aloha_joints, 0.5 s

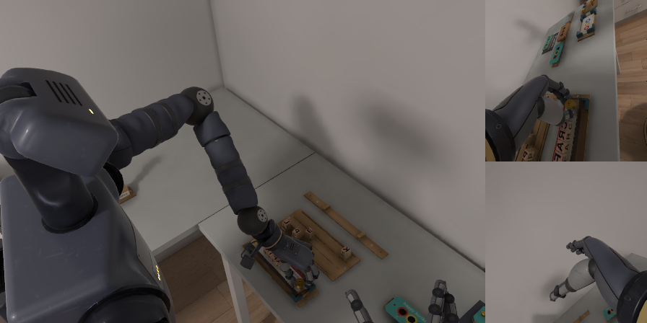R joints -22 35 38 142 -100 32 -117, 417 -276 1306, 50 87 3, 85 -50 20, 96, tips 15 -12 123, 21 106 124, 4 106 125, -13 107 122, -28 104 102. L joints 78 31 -129 106 7 -33 86, 442 57 865, 3 -3 -100, -71 71 -4, 16, tips 16 -31 124, 24 -64 126, 6 -61 125, -10 -41 58, -21 -40 53. Torso joints 831. Camera 145 -516 1878, 24 70 -67, 90 -42 -12
[1.354, 0.541, -2.255, 1.851, 0.126, -0.581, 1.505, 0.17, 0.016, -0.031, 0.124, 0.024, -0.064, 0.126, 0.006, -0.061, 0.125, -0.010, -0.041, 0.058, -0.021, -0.040, 0.053, -0.385, 0.608, 0.662, 2.482, -1.738, 0.560, -2.049, 1.00, 0.015, -0.012, 0.123, 0.021, 0.106, 0.124, 0.004, 0.106, 0.125, -0.013, 0.107, 0.122, -0.028, 0.104, 0.102, 0.831]

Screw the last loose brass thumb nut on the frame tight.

[1.518, 0.342, -2.467, 1.457, -0.125, 0.446, 1.199, 0.01, 0.016, -0.041, 0.121, 0.023, -0.057, 0.124, 0.006, -0.056, 0.123, -0.010, -0.042, 0.056, -0.021, -0.040, 0.052, -0.382, 0.610, 0.661, 2.485, -1.747, 0.562, -2.038, 1.00, 0.015, -0.012, 0.123, 0.021, 0.106, 0.124, 0.004, 0.106, 0.125, -0.013, 0.107, 0.122, -0.028, 0.104, 0.102, 0.830]
